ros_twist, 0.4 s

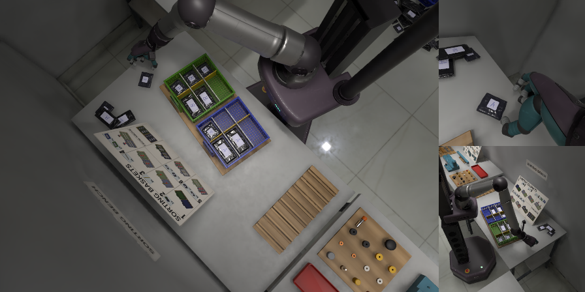R 519 -356 825, 20 25 -95, 78 -62 0, 41, tips 15 9 117, 15 85 118, 7 44 74, -10 40 66, -21 40 59. Base. Camera 473 262 1972, -7 -15 -99, -89 45 0

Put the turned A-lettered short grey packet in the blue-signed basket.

twist: {linear: {x: 0.003, y: 0.002, z: -0.002}, angular: {x: -0.43, y: 0.34, z: 0.00}}
gripper: {position: 0.041}
thumb: {thumb_x: 0.000, thumb_y: 0.000, thumb_z: 0.000}
index: {index_x: 0.000, index_y: 0.000, index_z: 0.000}
middle: {middle_x: 0.000, middle_y: 0.000, middle_z: 0.000}
ring: {ring_x: 0.000, ring_y: 0.000, ring_z: 0.000}
little: {little_x: -0.001, little_y: -0.003, little_z: 0.002}
cmd_vel: {linear: {x: 0.000, y: 0.000}, angular: {z: 0.000}}
